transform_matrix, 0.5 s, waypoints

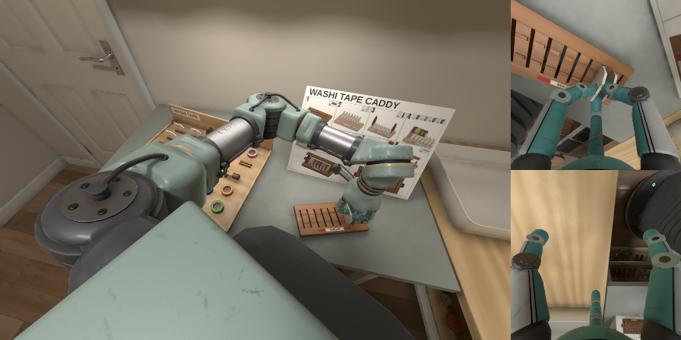R 303 -470 150, 0 0 -100, 0 100 0, 142, tips 0 -82 147, 71 41 147, -71 41 147. L 462 15 64, 10 -1 -99, 96 25 9, 10, tips 0 16 146, 6 -4 144, -14 -7 146. Base. Head 42 52. Camera 81 47 593, 46 41 -78, 66 -75 0
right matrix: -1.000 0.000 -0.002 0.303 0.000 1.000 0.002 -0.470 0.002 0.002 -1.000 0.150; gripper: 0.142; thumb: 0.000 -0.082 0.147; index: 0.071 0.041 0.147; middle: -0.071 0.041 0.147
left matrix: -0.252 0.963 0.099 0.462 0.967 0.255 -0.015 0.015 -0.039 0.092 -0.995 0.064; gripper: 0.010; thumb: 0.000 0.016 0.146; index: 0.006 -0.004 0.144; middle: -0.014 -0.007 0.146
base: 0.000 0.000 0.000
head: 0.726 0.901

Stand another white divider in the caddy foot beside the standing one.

right matrix: -1.000 0.000 -0.002 0.303 0.000 1.000 0.000 -0.469 0.002 0.000 -1.000 0.151
left matrix: -0.255 0.965 0.057 0.464 0.964 0.258 -0.059 0.018 -0.072 0.040 -0.997 0.058; gripper: 0.000; thumb: 0.000 0.013 0.145; index: -0.003 0.001 0.139; middle: -0.009 -0.009 0.145
base: 0.001 -0.001 0.000
head: 0.724 0.900
